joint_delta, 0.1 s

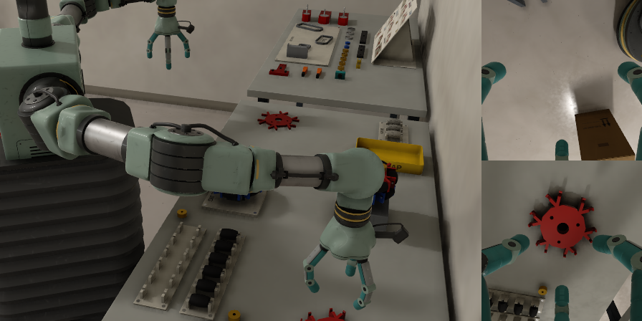R joints 109 61 -122 63 -104 97 -76, 515 -559 964, 0 0 -100, -71 -70 0, 78, tips 0 -48 147, 40 23 147, -40 23 147. L joints 111 82 -105 81 -127 118 -140, 397 608 999, 0 0 -100, -16 -99 0, 133, tips 0 75 147, 64 -37 147, -65 -37 146. Torso joints 364. Base. Camera 118 -1229 1651, 25 83 -50, 96 -27 2

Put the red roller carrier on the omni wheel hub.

R404500532488526413621531t500486500i514508500m486508500 L500500500500500500500501t500500500i500500500m500500500 B500500500
